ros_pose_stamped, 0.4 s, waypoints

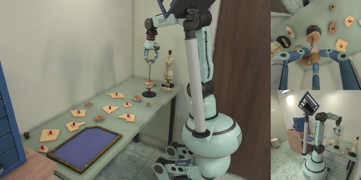R 378 -102 272, 8 -5 -100, 83 56 4, 37, tips 0 -30 146, 16 9 143, -26 15 146. Base. Camera -317 1100 631, 52 -76 -39, -83 -56 0
pose: {position: {x: 0.3782, y: -0.1021, z: 0.2716}, orientation: {x: 0.467, y: 0.883, z: -0.001, w: 0.048}}
gripper: {position: 0.0366}
thumb: {thumb_x: 0.0000, thumb_y: -0.0300, thumb_z: 0.1462}
index: {index_x: 0.0163, index_y: 0.0089, index_z: 0.1427}
middle: {middle_x: -0.0262, middle_y: 0.0153, middle_z: 0.1462}
base: {forward: 0.0000, left: 0.0000, turn_left: 0.000}

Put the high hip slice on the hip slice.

pose: {position: {x: 0.3784, y: -0.1008, z: 0.2314}, orientation: {x: 0.458, y: 0.880, z: -0.080, w: 0.096}}
gripper: {position: 0.0216}
thumb: {thumb_x: 0.0000, thumb_y: -0.0207, thumb_z: 0.1427}
index: {index_x: 0.0163, index_y: 0.0098, index_z: 0.1427}
middle: {middle_x: -0.0183, middle_y: 0.0044, middle_z: 0.1421}
base: {forward: 0.0001, left: -0.0001, turn_left: 0.000}
